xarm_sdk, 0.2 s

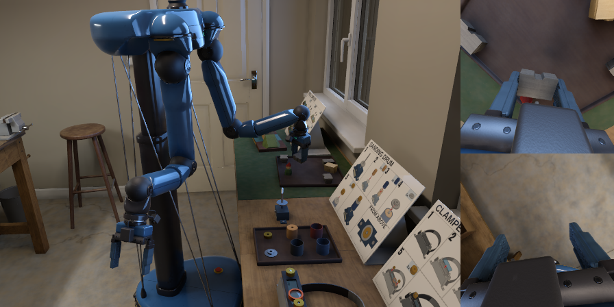R 60 -612 81, -4 -42 -91, -100 9 0, 94. L 475 281 92, -2 16 -99, 74 -67 -12, 53. Base. Camera 572 -1386 765, -24 90 -37, 97 24 -3
right.set_servo_cartesian([59.9, -611.5, 81.5, 180.0, -25.1, -95.1])
right.set_gripper_position(850)
left.set_servo_cartesian([475.2, 281.2, 91.6, -172.9, -6.3, 47.1])
left.set_gripper_position(483)
base.move(0.0, 0.0, 0.0)

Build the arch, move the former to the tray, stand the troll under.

right.set_servo_cartesian([60.1, -611.7, 81.4, 179.9, -25.1, -95.1])
left.set_servo_cartesian([449.7, 329.3, 103.1, -169.0, -11.1, 54.0])
left.set_gripper_position(395)
base.move(0.2, -0.1, 0.0)
